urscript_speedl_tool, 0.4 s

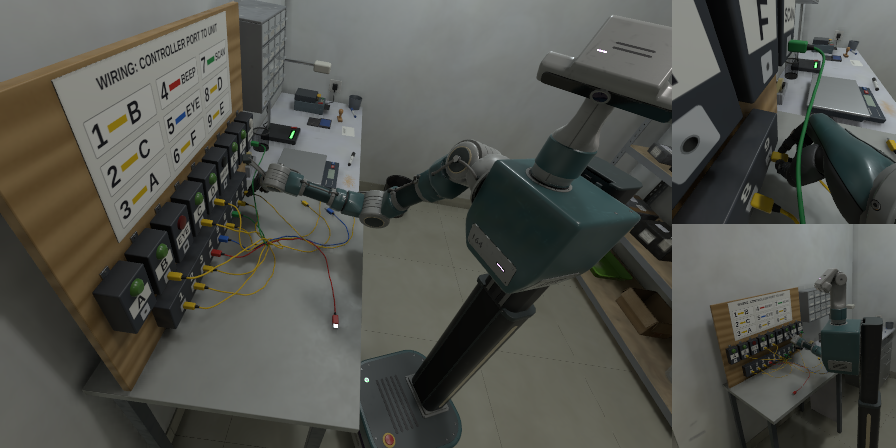R -208 698 936, -56 82 7, 11 0 99, 0, tips 12 36 123, 16 58 126, 7 45 62, -10 43 56, -22 41 51. Base. Camera 1562, 10 65 76, 99 -15 0

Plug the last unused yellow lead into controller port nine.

speedl(in_tool([0.003, -0.003, 0.004, 0.00, 0.00, 0.00]), a=5)
rq_move(255)
set_thumb([0.000, 0.000, 0.000])
set_index([0.000, 0.000, 0.000])
set_middle([0.000, 0.000, 0.000])
set_ring([0.000, 0.000, 0.000])
set_little([0.000, 0.000, 0.000])
set_base([0.000, 0.000, 0.000])
